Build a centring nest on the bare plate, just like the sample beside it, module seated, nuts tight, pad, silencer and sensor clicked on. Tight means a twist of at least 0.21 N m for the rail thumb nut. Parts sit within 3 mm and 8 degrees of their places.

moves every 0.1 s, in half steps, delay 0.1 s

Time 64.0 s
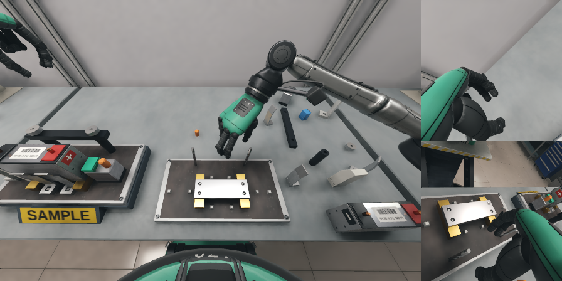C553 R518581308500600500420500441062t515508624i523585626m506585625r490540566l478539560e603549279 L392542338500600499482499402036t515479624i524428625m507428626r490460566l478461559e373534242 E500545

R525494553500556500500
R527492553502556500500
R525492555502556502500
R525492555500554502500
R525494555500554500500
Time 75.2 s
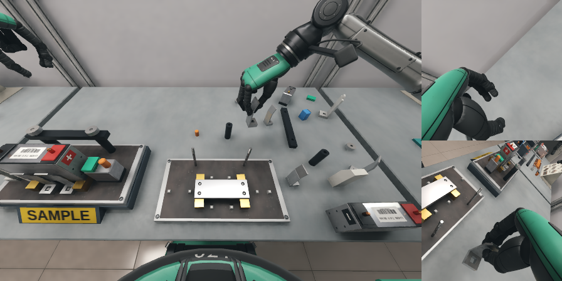C553 R529567327499600502401500483000t515537624i523552625m506551625r490543556l478542551e608541276 L392542338499600499482499402036t515479624i524428625m507428626r490460566l478461559e373534242 E500545

R478482449498444500500
R478482449498444500500e475494525
R478482449500444500500e475492525
R480482449500444500500e471496525
R478482449498444500500e467498528
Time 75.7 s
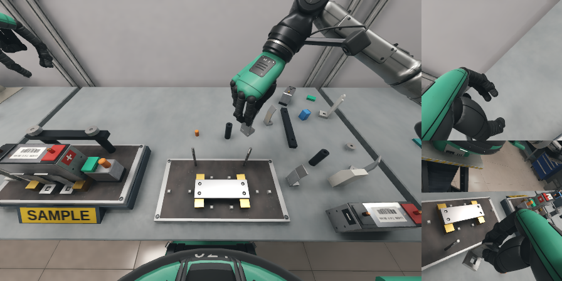C553 R523562312498600502427500432000t515537624i523552625m506551625r490543556l478542551e602541282 L392542338499600499482499402036t515479624i524428625m507428626r490460566l478461559e373534242 E500545

R478482449498444500500e465496528
R478484449498444500500e465494528
R478484449500444500500e469480524
R478490449500446500500e473466521
R480506451500450500500e477470517
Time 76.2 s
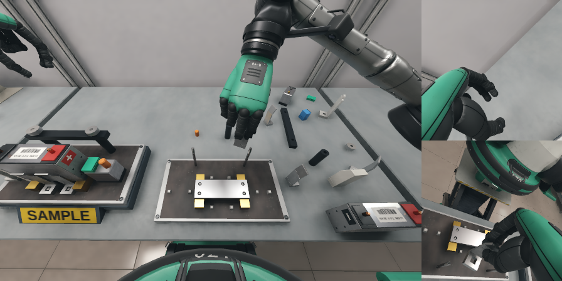C553 R517558297497600501471500404000t515537624i523552625m506551625r490543556l478542551e593539288 L392543338499600499482499402036t515479624i524428625m507428626r490460566l478461559e373534242 E500545

R484542459498456500500e483492511
R489568471498466502500e492502504
R495580482498482502500e502516498
R498574492500492500500
R500556496
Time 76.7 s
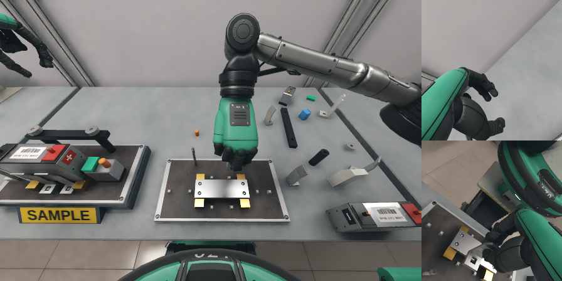C553 R514573289497600499502499400000t515537624i523552625m506551625r490543556l478542551e589537291 L392542338499600499482499402036t515479624i524428625m507428626r490460566l478461559e373534242 E500545

R500538498
R500518500
hold
hold
R500498500498500498500
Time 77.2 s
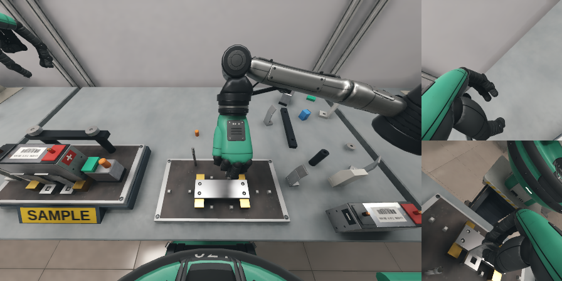C553 R514580289497600499503499400000t515537624i523552625m506551625r490543556l478542551e589541290 L392542338499600499482499402036t515479624i524428625m507428626r490460566l478461559e373534242 E500545

R500502500496498498500
R500514500
R500526500
R500532500
R500532500
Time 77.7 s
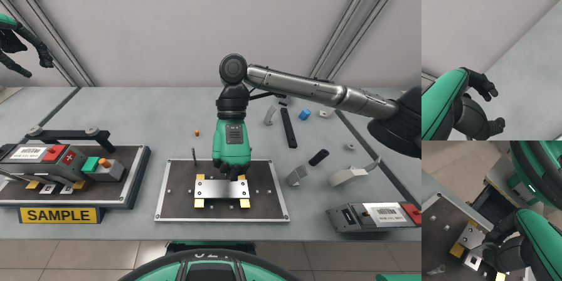C553 R514584289498600497504497400000t515537624i523552625m506551625r490543556l478542551e589543290 L392542338499600499482499402036t515479624i524428625m507428626r490460566l478461559e373534242 E500545

R500528500
R500520498e500502500
R500516500
R500514500
R500508500
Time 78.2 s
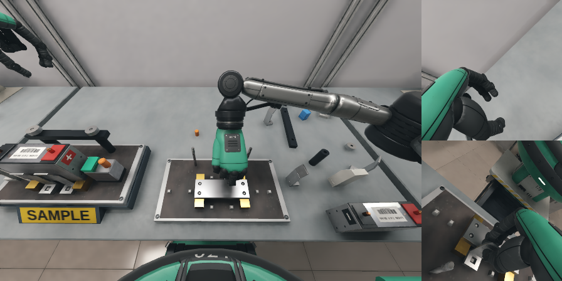C553 R514591289498600497504498400000t515537624i523552625m506551625r490543556l478542551e589545290 L392542338499600499482499402036t515479624i524428625m507428626r490460566l478461559e373534242 E500545

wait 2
Rt500506498i499497499m500496498
Rt500501500i500499500m500499500
R500498500t500499500i500501500m500501500
R500496500t500499500i500502500m500502500
Rt500498500i500503500m500503500
R500496500t500498500i500503500m500503500
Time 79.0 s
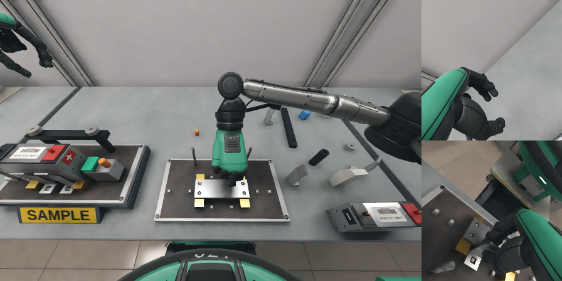C553 R514591289498600498504498400004t515535624i523554626m506553626r490543556l478542551e589545290 L392542338499600499482499402036t515479624i524428625m507428626r490460566l478461559e373534242 E500545

R500492504t500492500i500510500m500511500r500498503l500499503
R500484506t500490500i500512500m500513500r500497504
R502470506t500493500r500498507l501498506
R504456506500502498500l500499504
R511440512500508498500r500499503l500500502
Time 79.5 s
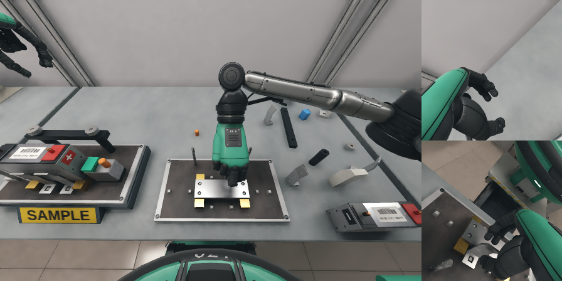C553 R514586290498600498503498400026t515526624i523567626m506567626r490540562l478540556e589544290 L392542338499600499482499402036t515479624i524428625m507428626r490460566l478461559e373534242 E500545

R519430523500516500500r500500502l500500502e516464495
R536440544500528500500r500500502
R551456566500540498500r500500502
R560478577500548498500l501500501
R562496581502550498500r500500501l501500501
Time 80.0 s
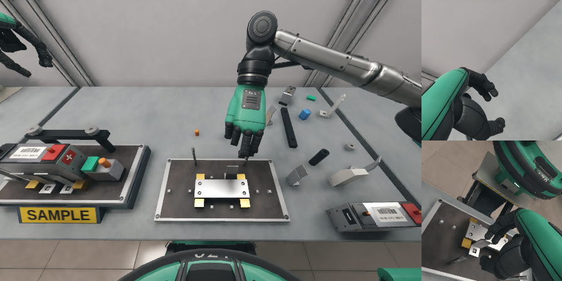C553 R523571302499600498478498402027t515525624i523567626m506568626r490540565l478539558e595537288 L392542338500600499482499402036t515479624i524428625m507428626r490460566l478461559e373534242 E500545

R562504581502550498500e529494477
R562504583502548498500e523490481
R562504583502548498500
R562504581502550498500
R562502583504550498500
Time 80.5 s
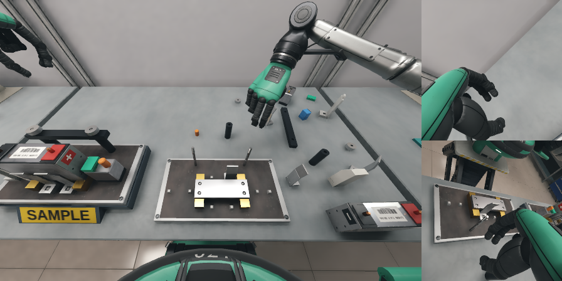C553 R537572323499600499440498420027t515525624i523567626m506568626r490540566l479539559e602536283 L392542338499600499482499402036t515479624i524428625m507428626r490460566l478461559e373534242 E500545

R564504583504550498500
R562504581504550498500
R560506581502548498500e490490508
R554512573502542498500
R545520562504536498500
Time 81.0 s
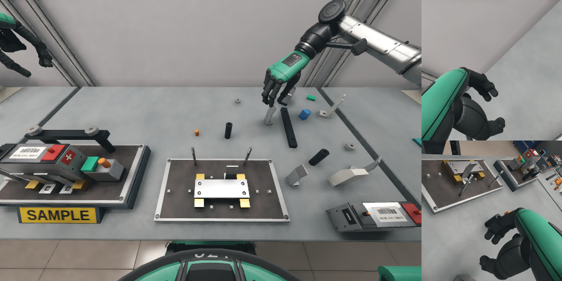C553 R555573348500600500409500460027t515526624i523567626m506568626r490540566l479539559e601535283 L392542338499600499482499402036t515479624i524428625m507428626r490460566l478461559e373534242 E500545

R528530541504524498500
R513530521502512498500
R504520510502506498500
hold
hold
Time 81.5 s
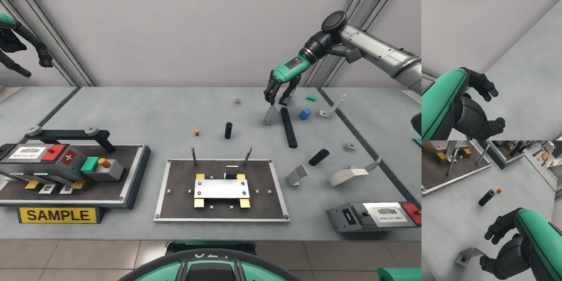C553 R560580356501600501403502475027t515526624i523567626m506568626r490540566l479539559e599536285 L392542338499600499482499402036t515479624i524428625m507428626r490460566l478461559e373534242 E500545

hold
R498520498500496500500
R498540496
R496552496498498500500
R496552498
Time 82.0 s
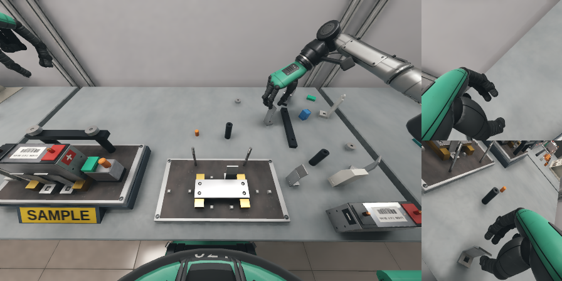C553 R560584356502600501404502474027t515526624i523567626m506568626r490540566l479539559e599538285 L392542338499600499482499402036t515479624i524428625m507428626r490460566l478461559e373534242 E500545

R496548500
R496540500e496508500
R498522500
hold
hold
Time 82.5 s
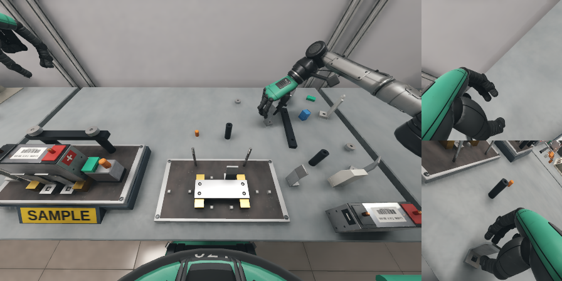C552 R559596356502600500404502473027t515526624i523567626m506568626r490540566l479539559e598542285 L392543338499600499482499402036t515479624i524428625m507428626r490460566l478461559e373534242 E500545

hold
R500500500t500505501i500494500m500494500
Rt500505501
Rt500505500i500493500m500494500
Rt500507499i500493499m500494499
Rt500506499i500493499m500494499
